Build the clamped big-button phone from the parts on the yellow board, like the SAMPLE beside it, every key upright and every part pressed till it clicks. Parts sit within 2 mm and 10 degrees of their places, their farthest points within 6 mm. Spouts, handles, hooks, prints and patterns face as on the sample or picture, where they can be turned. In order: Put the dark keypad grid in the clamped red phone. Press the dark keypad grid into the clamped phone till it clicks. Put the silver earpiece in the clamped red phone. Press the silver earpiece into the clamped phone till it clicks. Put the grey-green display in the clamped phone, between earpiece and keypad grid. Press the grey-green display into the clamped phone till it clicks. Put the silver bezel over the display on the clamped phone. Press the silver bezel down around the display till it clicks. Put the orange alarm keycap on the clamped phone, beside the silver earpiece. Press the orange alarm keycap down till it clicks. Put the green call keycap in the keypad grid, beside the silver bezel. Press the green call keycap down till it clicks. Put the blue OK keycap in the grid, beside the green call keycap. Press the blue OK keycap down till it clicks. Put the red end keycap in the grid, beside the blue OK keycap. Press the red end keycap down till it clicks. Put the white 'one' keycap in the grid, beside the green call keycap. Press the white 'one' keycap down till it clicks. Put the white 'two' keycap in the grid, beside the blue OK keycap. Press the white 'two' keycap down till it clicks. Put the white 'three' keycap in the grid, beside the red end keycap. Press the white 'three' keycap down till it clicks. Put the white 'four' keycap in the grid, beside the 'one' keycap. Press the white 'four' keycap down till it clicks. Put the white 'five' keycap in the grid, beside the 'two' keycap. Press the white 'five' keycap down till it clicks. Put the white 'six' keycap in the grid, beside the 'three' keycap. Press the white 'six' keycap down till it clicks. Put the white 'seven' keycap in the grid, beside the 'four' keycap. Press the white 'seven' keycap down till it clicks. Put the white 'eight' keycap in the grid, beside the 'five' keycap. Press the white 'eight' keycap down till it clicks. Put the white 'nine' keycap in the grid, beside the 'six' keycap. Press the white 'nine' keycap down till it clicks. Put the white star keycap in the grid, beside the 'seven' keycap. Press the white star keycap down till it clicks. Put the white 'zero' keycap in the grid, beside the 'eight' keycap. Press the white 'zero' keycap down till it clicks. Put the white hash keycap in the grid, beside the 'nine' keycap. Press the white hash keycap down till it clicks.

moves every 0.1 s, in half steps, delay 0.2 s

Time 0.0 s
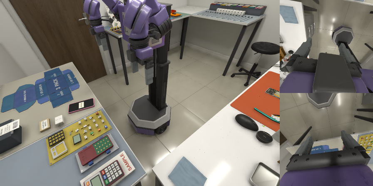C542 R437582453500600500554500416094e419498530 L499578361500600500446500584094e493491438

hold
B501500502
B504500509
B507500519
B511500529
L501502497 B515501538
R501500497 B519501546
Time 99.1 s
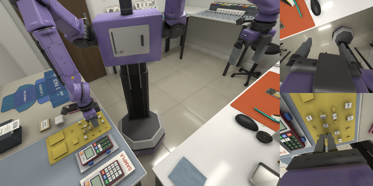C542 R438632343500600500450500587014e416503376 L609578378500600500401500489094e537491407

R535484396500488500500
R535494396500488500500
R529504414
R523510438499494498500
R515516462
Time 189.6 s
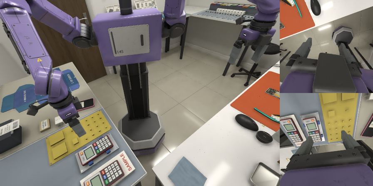C542 R427605326501600499442501581094e393500388 L608578378500600500401500489094e537490407

R439464512
R461478508
R479490503
hold
hold
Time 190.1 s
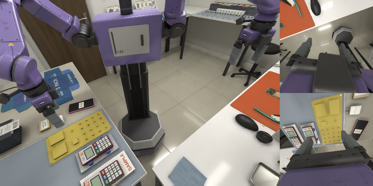C542 R414597329501600500442501581094e388498396 L608578378500600500401500489094e537490407

hold
hold
hold
hold
hold
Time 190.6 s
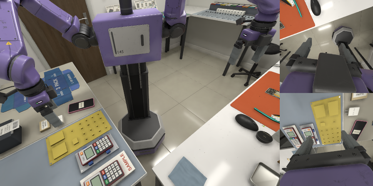C542 R413596329500600500442500581094e388498397 L609578378500600500401500489094e537490407

hold
hold
hold
hold
hold
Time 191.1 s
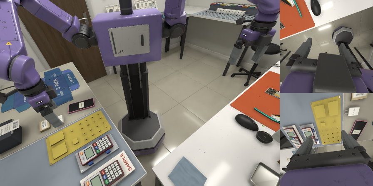C542 R413597329500600500442500581094e388498397 L609578378500600500401500489094e537490407

done
